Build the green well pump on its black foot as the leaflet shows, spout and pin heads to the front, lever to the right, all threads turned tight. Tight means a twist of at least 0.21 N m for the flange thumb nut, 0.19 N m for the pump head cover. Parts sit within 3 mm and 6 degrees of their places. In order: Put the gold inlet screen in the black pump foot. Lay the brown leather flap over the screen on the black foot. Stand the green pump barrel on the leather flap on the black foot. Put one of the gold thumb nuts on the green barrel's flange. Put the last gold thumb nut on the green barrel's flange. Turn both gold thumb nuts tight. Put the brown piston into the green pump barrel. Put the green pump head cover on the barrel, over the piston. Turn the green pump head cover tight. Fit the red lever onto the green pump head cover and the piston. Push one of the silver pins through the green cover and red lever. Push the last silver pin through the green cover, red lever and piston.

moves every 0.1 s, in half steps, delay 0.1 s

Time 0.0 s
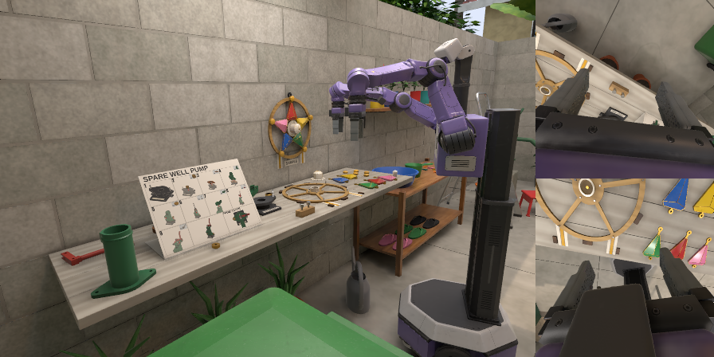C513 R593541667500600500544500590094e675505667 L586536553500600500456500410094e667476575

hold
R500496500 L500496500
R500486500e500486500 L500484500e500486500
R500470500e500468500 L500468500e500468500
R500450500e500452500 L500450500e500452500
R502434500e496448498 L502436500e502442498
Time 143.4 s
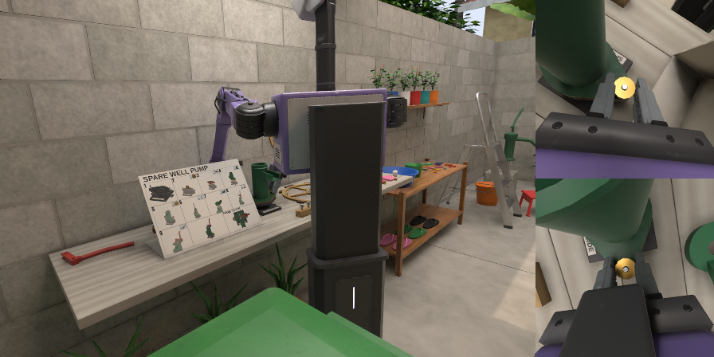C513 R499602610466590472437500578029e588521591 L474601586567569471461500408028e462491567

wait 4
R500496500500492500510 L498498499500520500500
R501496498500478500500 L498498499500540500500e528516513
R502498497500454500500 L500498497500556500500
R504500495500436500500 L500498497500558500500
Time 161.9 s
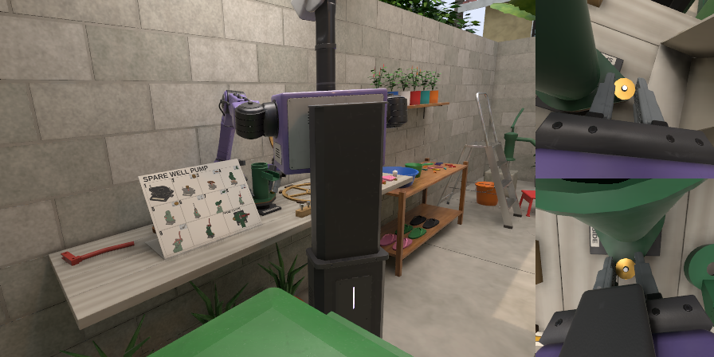C513 R499602609473590465420500560028e582523589 L474601585556568453435500424029e467495569

hold
hold
L500498503500484500510
L500498503500460500500
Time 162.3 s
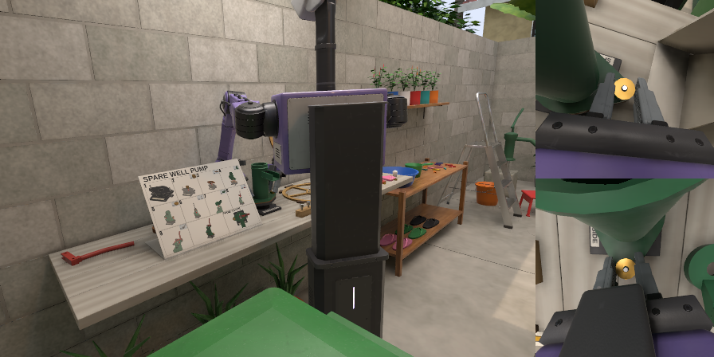C513 R499602609473590465420500560028e582523589 L474601585555568453435500424037e467495569

L502500504500420500500e453466476
L500500503500390500500
L499500504500390500500
L498500503500414500478
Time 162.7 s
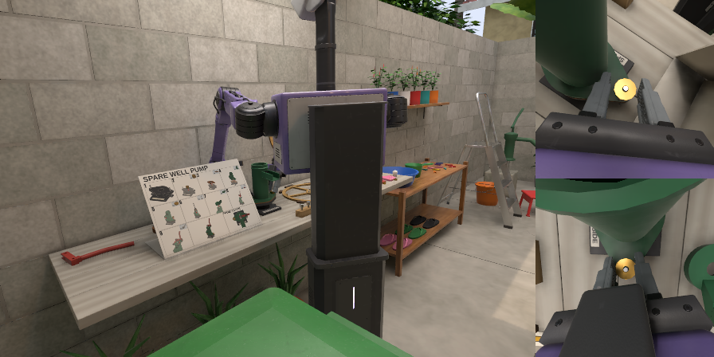C513 R499602609473590465420500560028e582523589 L474601586571568484478500402039e458489564

L499500502500472500500
L501500498500528500500e521512512
L500498497500568500500
L500498497500582500500
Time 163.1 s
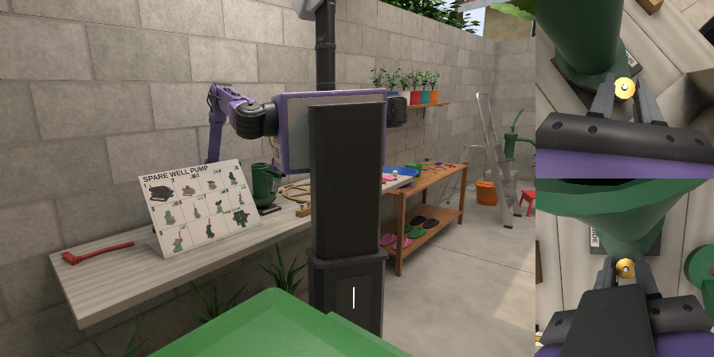C513 R499602609473590465420500560028e582523589 L474601586572568486480500402028e458489564

L500500497500564500500
hold
hold
hold
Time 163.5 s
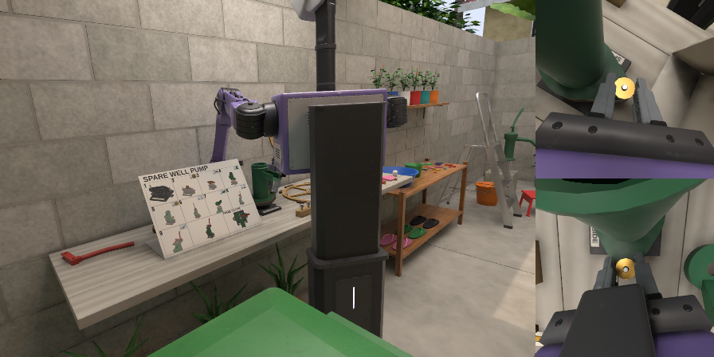C513 R499602609473590465420500560028e582524589 L474601586565568468456500410027e462492567

hold
L500500500502512501500
L500500500502522501500
L501500498500528500500
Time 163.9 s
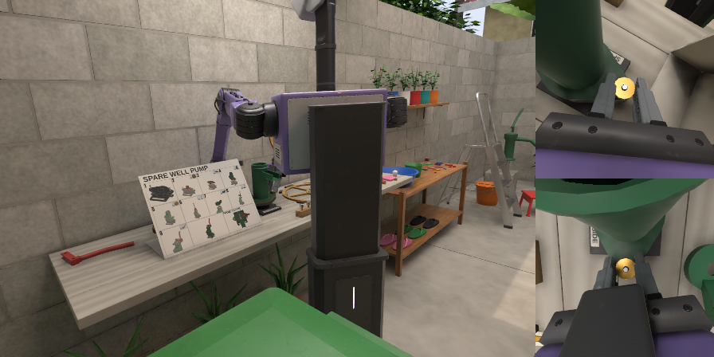C513 R499602609473590465420500560028e582524589 L474601586565568466454500411027e462492567

L501500498500530500500
L501500498500522500500
hold
hold
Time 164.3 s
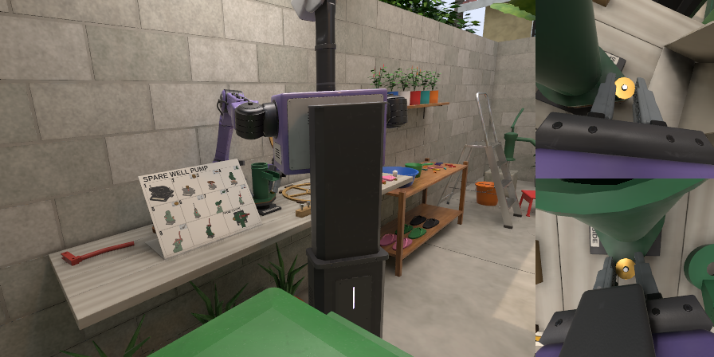C513 R499602609473590465420500560028e582524589 L474601585560569458443500418027e465494568

hold
R500500500500502500516 L500500500500506500517
hold
hold
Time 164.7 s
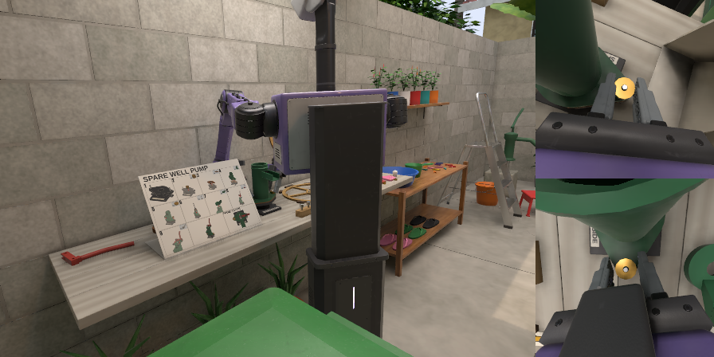C513 R499602609473590465421500561044e582524589 L474601585559568457442500419044e465494568

hold
hold
R500500500
hold
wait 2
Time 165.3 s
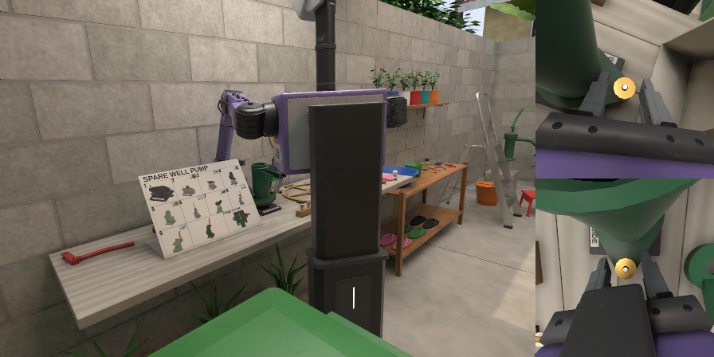C513 R499602610473590465421500561044e582524589 L474601586558569456441500420044e465494568

R502492501500502500500 L499492502
R500480503500506500500 L496480505502496501500
R503462507500510500500e523480509 L490464510503492502500
R507446507499514502492 L483446513504486505500e498452486
R518434506499520502500 L469428512504478505500e493436475
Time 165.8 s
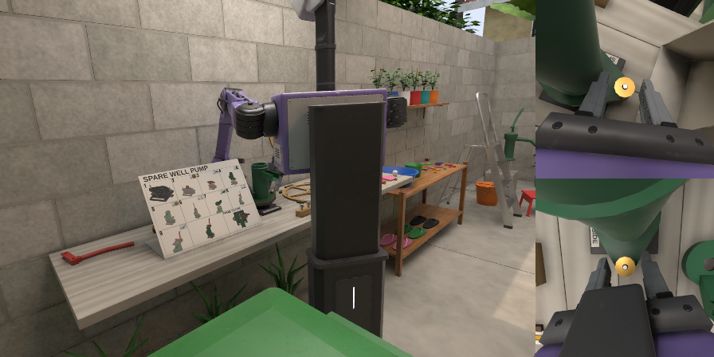C513 R500598610471590466424500564036e585521590 L473597587559570459443500418044e465490567

R532430501498524503500 L454412509504468508492e489420465
R550438489498526503500 L434402502506454512500
R568450475498528503500 L414398492507440517500
R586466459498528503500 L393400484505424524500
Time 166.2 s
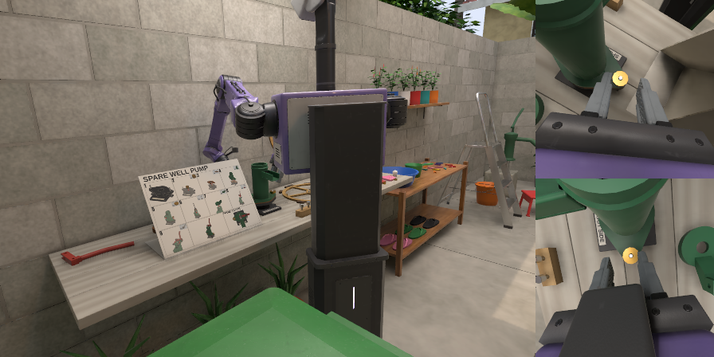C513 R506588610465589470433499574036e598512594 L464583588562574475463500407036e462476560

R599478448498528503500 L377402475505410528500e486396416
R608486442496528502500 L365410469502404528500e497408419
R613490439496526502500 L356418460499402529500e505422427
R615490440496526502500 L349430453496404529500
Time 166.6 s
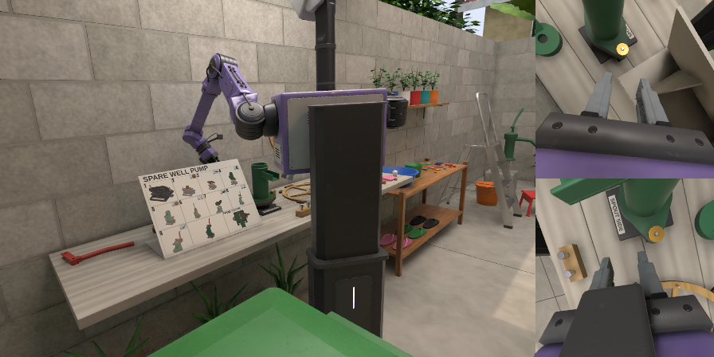C513 R522585602460588475446499584036e619504593 L443568584555584506512499401036e460461548

R614490441496526502500 L346438443492408529500
R604490444496524502500 L346448433488412526500
R592492451496522502500e603482453 L347456424485416524500e499484477
R572496461497516500500 L349466416485420521500e491496489
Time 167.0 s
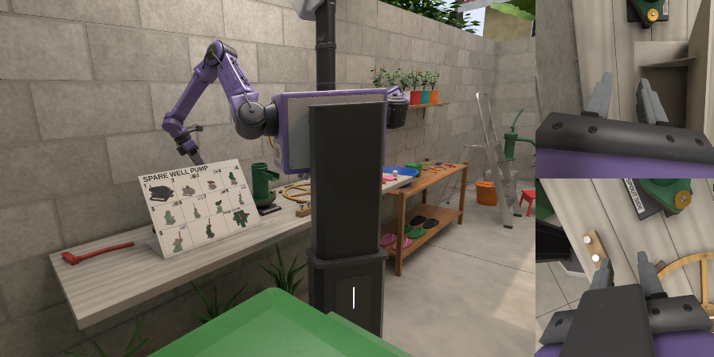C513 R539583593455587480458499591036e637498586 L419559574534591524558500418036e461454540

R552498473497512500500 L349474408484426518500e481506496
R529500487 L355484403484436516500
L364492402485448511500
R504500498 L385504410487462508500
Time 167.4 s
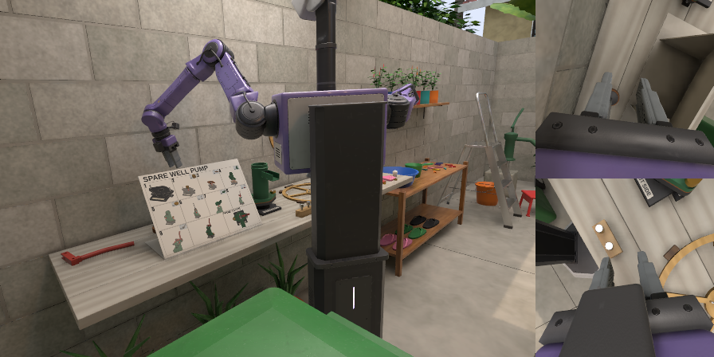C513 R546582589453587482463500593036e645498582 L397556559517595526584500446036e456456539

L409512424491474506500
L440518447
L466518468
L485512487
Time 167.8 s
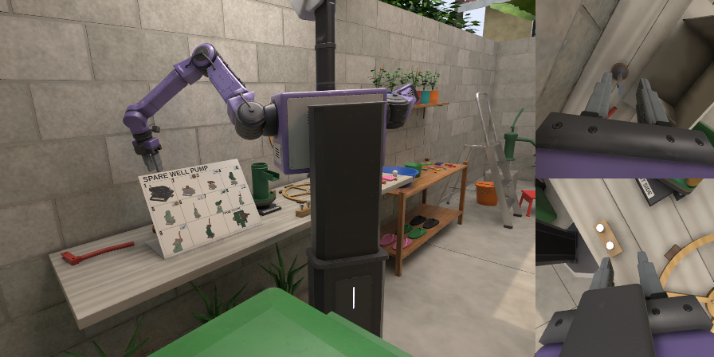C513 R546582589454587481463500593036e645498582 L385558549512596524590500456036e449459536

L494506495
hold
hold
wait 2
L500506500500494500500
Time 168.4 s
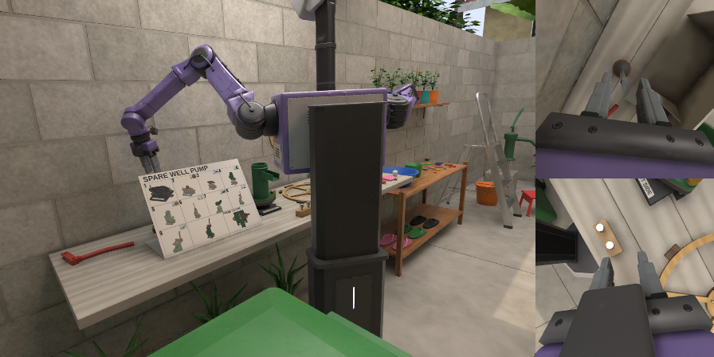C513 R546582589454587481463500593036e645498582 L384559548512596524590500456036e448460536

L500514500500488500500
L501526498500484500500e498512513
L501538498500482500500
L501546498499484502500
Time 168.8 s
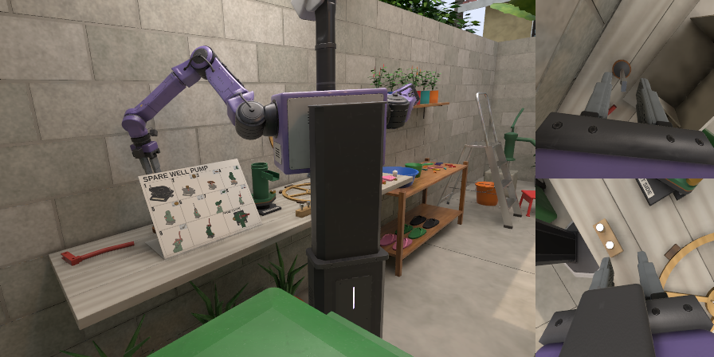C513 R546582589454587481463500593036e645498582 L384562548510596525593500462036e447461538

L500548500499486502500
L501540498
L501530498
hold
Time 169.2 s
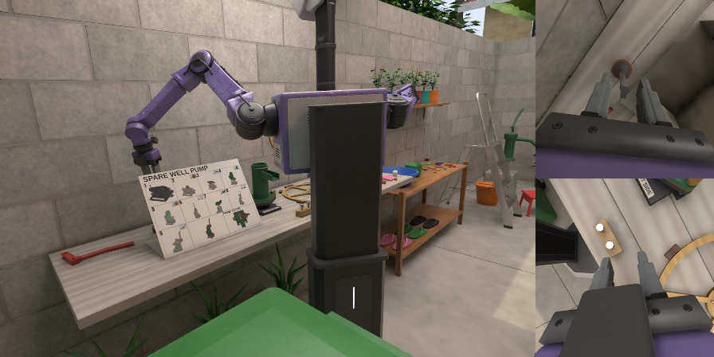C513 R546582589454587481463500593036e645498582 L384569548508597525595500468036e445463539

L500508500
hold
hold
hold
L500500500500500500464
